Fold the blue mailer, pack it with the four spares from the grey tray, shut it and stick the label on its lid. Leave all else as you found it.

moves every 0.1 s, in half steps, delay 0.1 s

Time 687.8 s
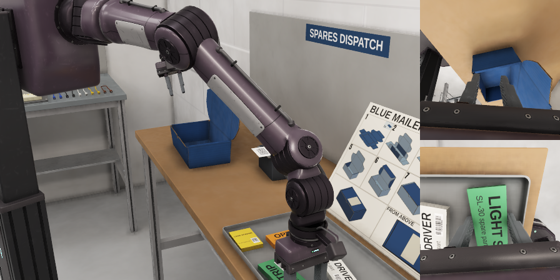C520 R541648434500600500410500456055e488528463 L467607678521588457598480507034e389530671

R496470502
R496440502e471480471
R496410500e461472466
R494394501
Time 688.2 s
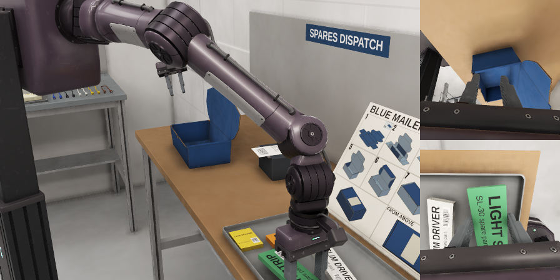C520 R541639434500600500410500456055e484525459 L467607678521588457598480507034e389530671

R490396521500502500500
R484418545
R475454574500502502500
R468482601502504502500
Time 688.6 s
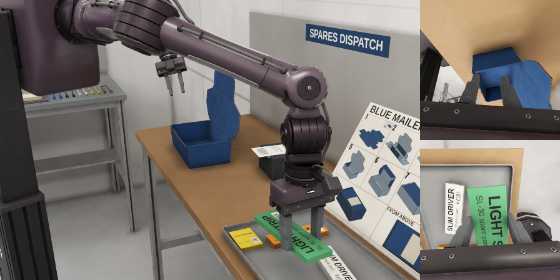C520 R539620440500600499410500457055e473519451 L467607678521588457598480507034e389530671

R463494615502504500500
R461498617500504500500
R461498617500504500500e500510500
R461498617502504500500e506514503
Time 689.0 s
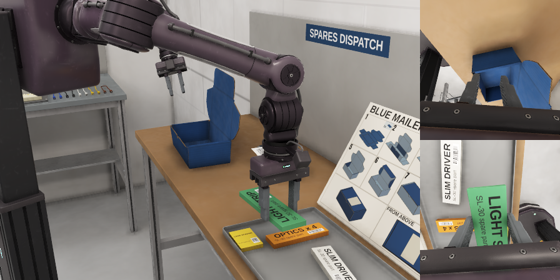C520 R531619466500600499408500460055e467518448 L467607678521588457598480507034e389530671

R463498617502504500500
R461498617
R463498619500502500500
R461500617500504500500
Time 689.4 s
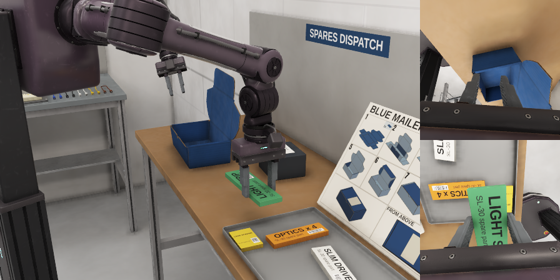C520 R524619492500600499407500462055e469520450 L467607678521588457598480507034e389530671

R461498617502504502500
R463498617502504502500
R463498617500504500500
R461498617500504500500
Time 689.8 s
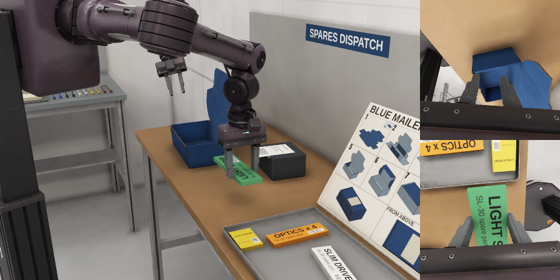C520 R516619518500600499406500465055e481522457 L467607678521588457598480507034e389530671

R461498617502504500500e577514578
R461498617502504500500e574508591
R463496617500504500500
R461498613500504500500
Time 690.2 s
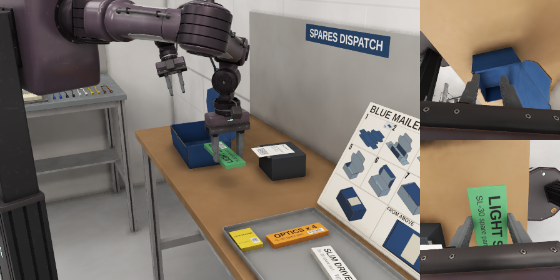C520 R508619544500600499405500468055e497525473 L467607678521588457598480507034e389530671

R466498603
R472498586502502500500
R481498548502502500500
hold
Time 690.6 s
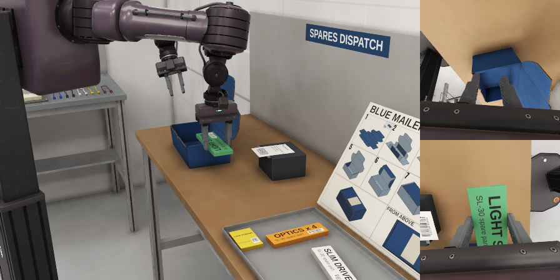C520 R501620565500600500405499470055e507528494 L467607678521588457598480507034e389530672

hold
R498498496
hold
hold
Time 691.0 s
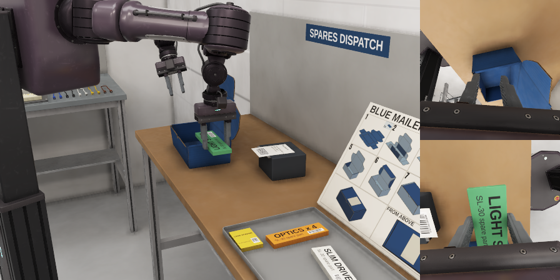C520 R501619565500600500404500470055e508528496 L467607678521588457598480507034e389530672

hold
R500498500
hold
hold
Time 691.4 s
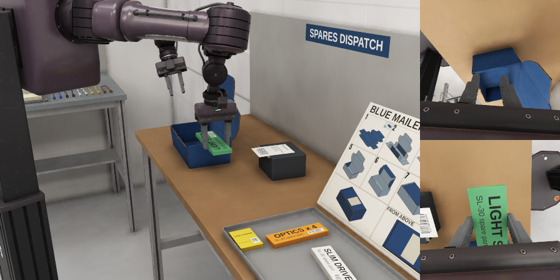C520 R502620566500600500405500470055e508528496 L467607678521588457598480507034e389530671

hold
R489500533e513484551
R481502571e520484590
R477502594e516488608
R472504606e507492619
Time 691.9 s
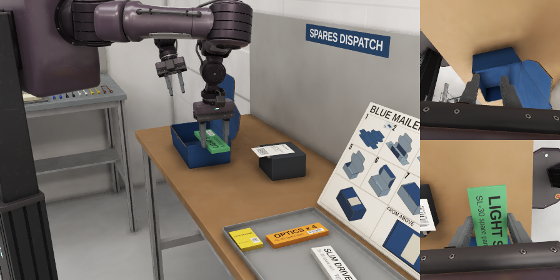C520 R500620573500600500405500470055e510526505 L467607678521588457598480507034e389531672

R472504608e497502622
R470504606500502500500e487510615
R470504604e477512614
R472506604e468512609
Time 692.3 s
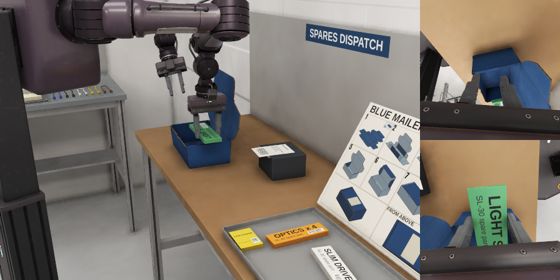C520 R494622597499600499404499471055e510526530 L467607678521588457598480507034e389530672

R474510602e460512603
R475522590e458526588
R482548561
R491572531
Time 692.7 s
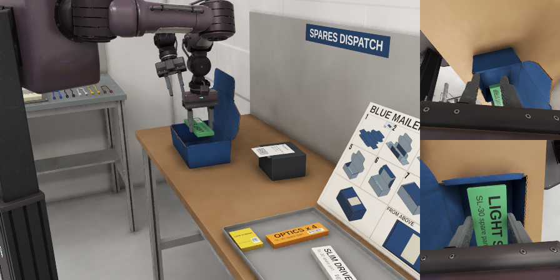C520 R489625620499600499404499471055e501529552 L466607678521588457598480507034e389530672

R499582510
R500582498
R501564494
R501544494502500498515
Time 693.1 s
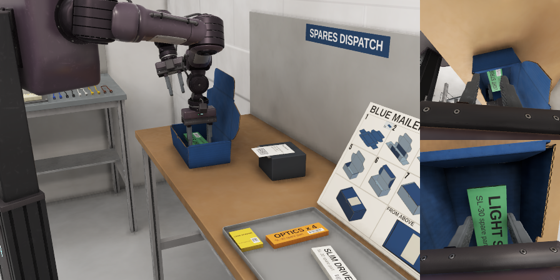C520 R487642624499600499404499471055e495540559 L467607678521588457598480507034e388530672

R500522496502500498514
hold
hold
hold
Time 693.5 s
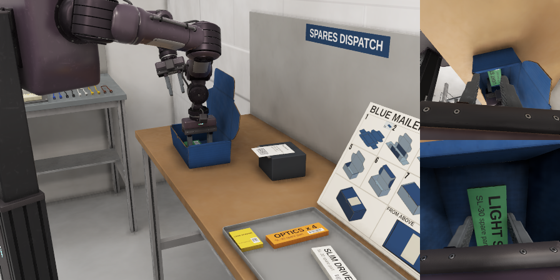C520 R487648624500600500404500471062e494543559 L466607678521588457598480507034e388530672

hold
hold
hold
hold
hold
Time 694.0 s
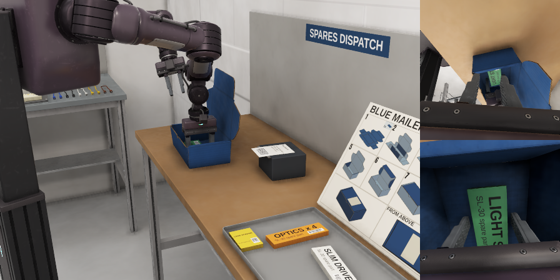C520 R487649624500600500404500471069e494543559 L466607678521588457598480507034e388530672

R498492498
R498466498
R500434496
R501408492
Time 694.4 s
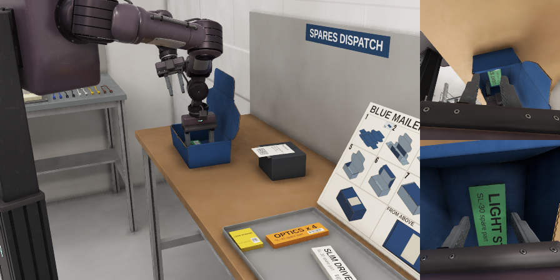C520 R487643624500600500404500471069e495542559 L467607679521588457598480507034e389530672

R501396486e521446488
R508412461e529446467
R515440429e538450441
R524468396e542462420
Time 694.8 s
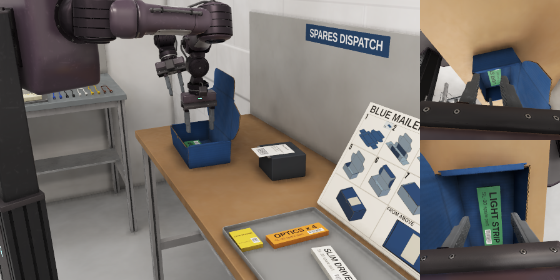C520 R489624619501600500404501471069e501530552 L466607679521588457598480507034e389530672

R530484376e540476399
R530492370
R528494372
R534496375
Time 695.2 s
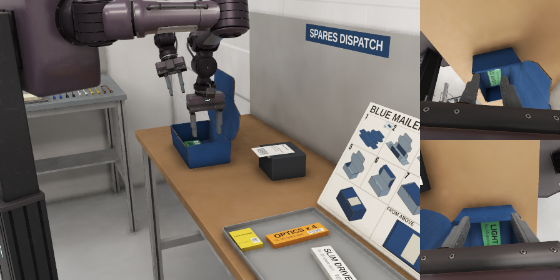C520 R495620593500600500404500471069e510524529 L467607678521588457598480507034e388531672

R538498377498500502503
R545500382498502502500e486492388
R551502384e476492391
R555504383500502500500e468496395
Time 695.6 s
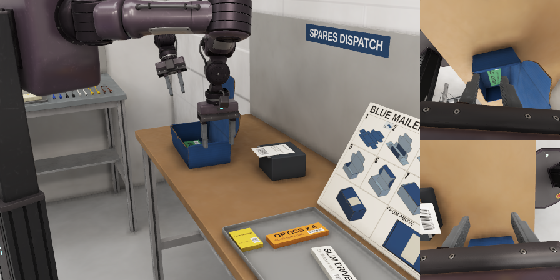C520 R505620566499600500404499472069e509523501 L467607678521588457598480507034e389530672

R553506382500504500497
R555504385
R555504387498502498500
R555504387498502498500
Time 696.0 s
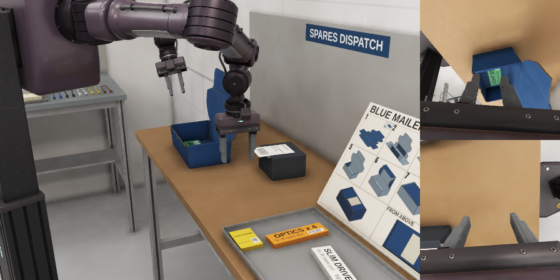C520 R517621540499600500403499474067e500523477 L467607678521588457598480507034e389530671

R555504387500504500500
R553504386500504500500
R553504386
R555504387498502498503
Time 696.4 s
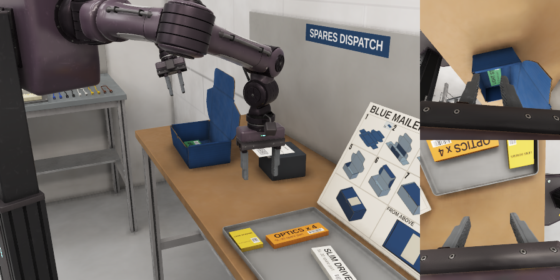C520 R530623515499600500403499476067e488524463 L467607678521588457598480507034e389530671

R555504387498504500500
R555502387
R553502386500502498497e496504500
R553502386500504498500e507506507
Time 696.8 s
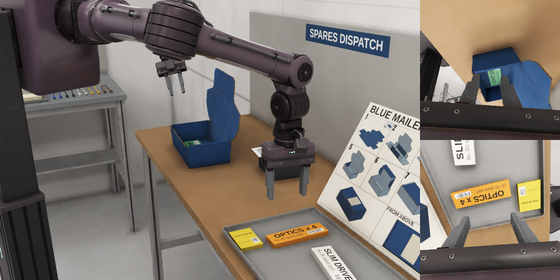C520 R543624489499600500402499478070e483524459 L467607678521588457598480507034e389530671

R553502388
R552502392
R548502400498502498500
R540502419498504498500
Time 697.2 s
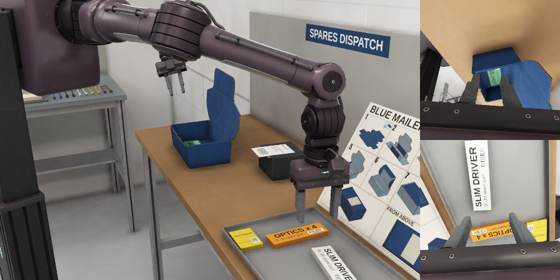C520 R555625465499600500402499480064e486524461 L467607678521588457598480507034e389530671

R528500438
R513498467
R503498490
hold
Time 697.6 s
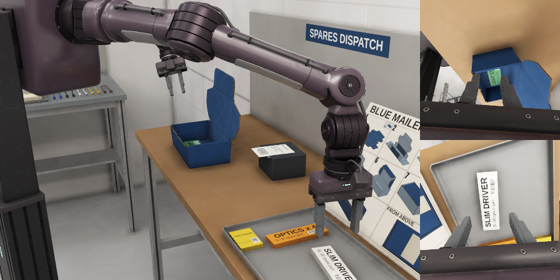C520 R561626454500600500402500481064e492525468 L467607678521588457598480507034e389530671

hold
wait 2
R496496502
R494496501
hold
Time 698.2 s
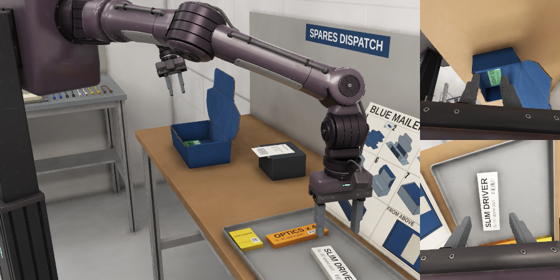C520 R560626454500600499402500481064e492526468 L467607678521588457598480507034e389530671

hold
R496496500
hold
R496514500
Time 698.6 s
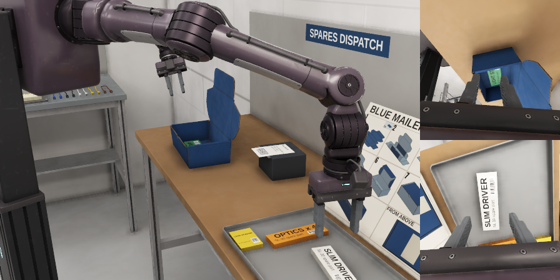C520 R560625453500600499402500481064e492525467 L467607678521588457598480507034e389530671

R498544500500502500500
R500566500
R500578500502502500500
R498572500
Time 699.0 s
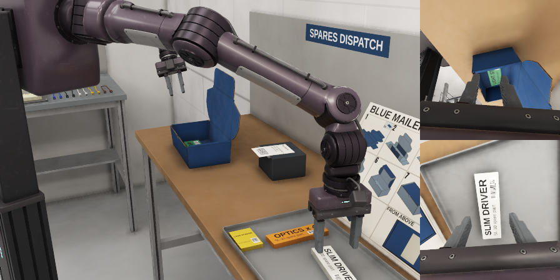C520 R561637453500600500402500482064e495529472 L467607678521588457598480507034e389530671

R496554500
R496532500500500498471
hold
hold
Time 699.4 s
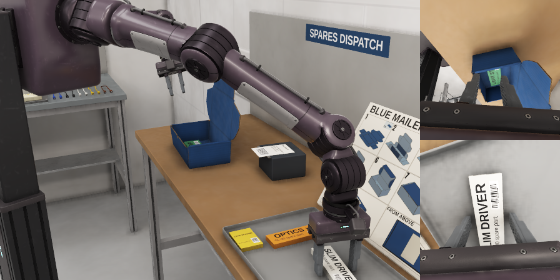C520 R560648453499600501402499483064e498537477 L467607678521588457598480507034e389530671

hold
hold
hold
hold
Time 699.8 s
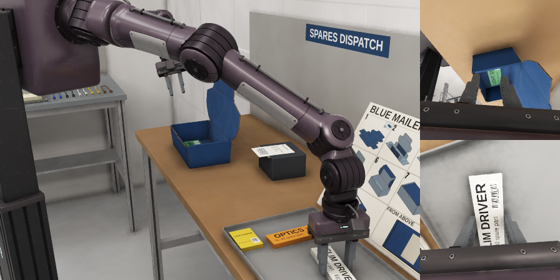C520 R561648453500600501402500483045e498537477 L467607678521588457598480507034e389530671

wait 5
R496484502
R496458500
R496426500
R496400500
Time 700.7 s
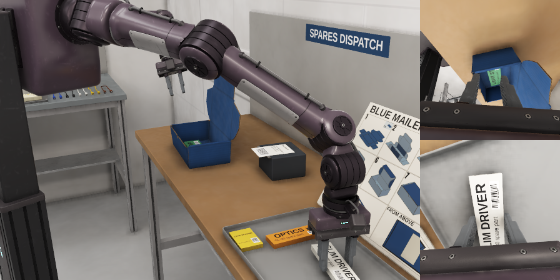C520 R561644453500600500402500482045e497534475 L467607678521588457598480507034e389530671

R489396509
R479408526
R469436551500498502500
R456466578
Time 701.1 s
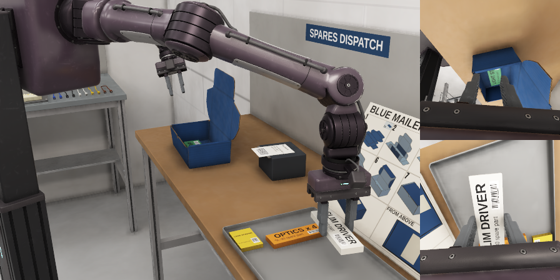C520 R559623456500600500402500482045e490525465 L467607678521588457598480507034e389530671

R447484597500498500500
R442492605500496500500
R442496609
R442498607502498502500e498504500
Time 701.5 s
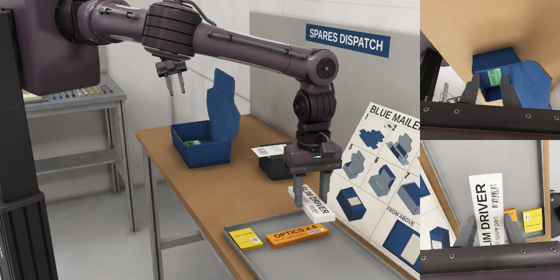C520 R549619476500600500402500480045e482524457 L467607678521588457598480507034e389530671

R442498607502496500500e505506507
R442498607500496500500e515504513
R442498607
R442498607502498500500
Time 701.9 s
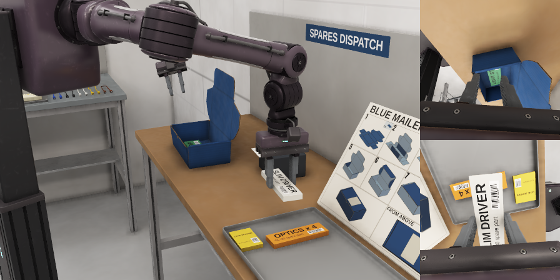C520 R538619496500600500402500478045e482524457 L467607678521588457598480507034e389530671

R442496607502496500500
R442496607
R442498605500496502500
R444498605
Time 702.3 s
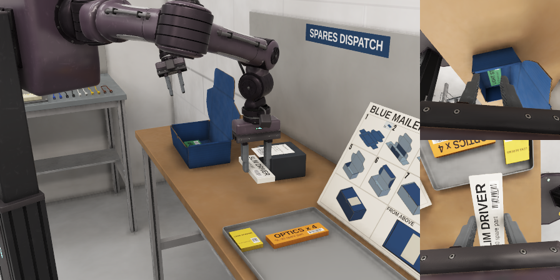C520 R525619523500600500403500476045e489524464 L467607678521588457598480507034e389530671

R444498607500498500500e559492576
R442496607500496500500e558490586
R442496605e555492594
R442498605500498500500e548498605
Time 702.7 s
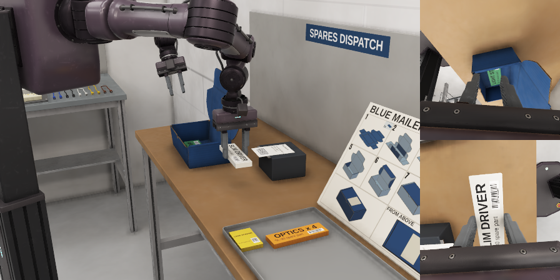C520 R513619547500600500404500474045e501522480 L467607678521588457598480507034e389530671

R446496601502496500500e536500604
R452496588e527502595
R464496561
R483498527
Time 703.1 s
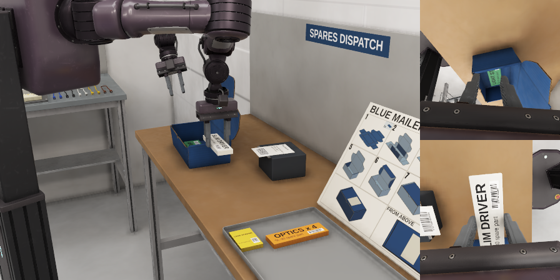C520 R501619569499600500404499472045e509522501 L467607678521588457598480507034e389530672

hold
hold
hold
hold
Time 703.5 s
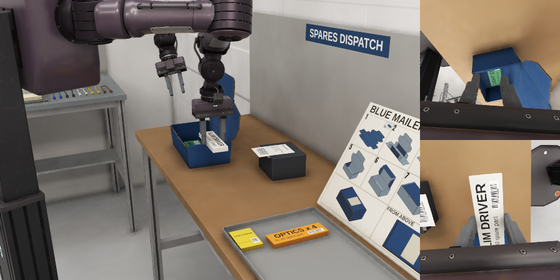C520 R499619573499600500404499472045e510522505 L467607678521588457598480507034e389530672

hold
R498498498
hold
hold
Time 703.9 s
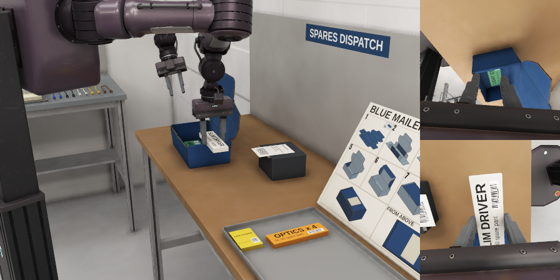C520 R499619573499600500404499472045e510522504 L467607678521588457598480507034e389530672

hold
R491500535
R483504575
R476504602498500498500
R471504612e494506624
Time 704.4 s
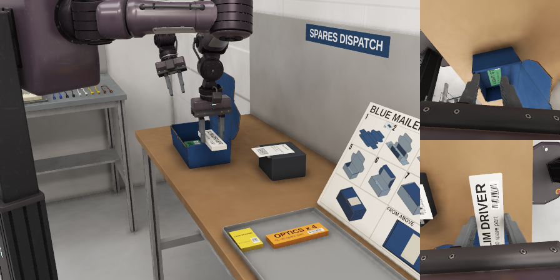C520 R498619580499600500404499472045e511523513 L467607678521588457598480507034e389530671

R469504616e482508623
R471502614e473512618
R469504612e461504613
R472508606e451492612
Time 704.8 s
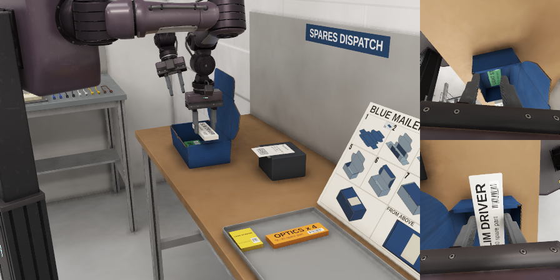C520 R492621606500600499404500472045e507525539 L467607679521588457598480507034e388531672

R480526588e449504594
R486550565
R491574531
R497584506
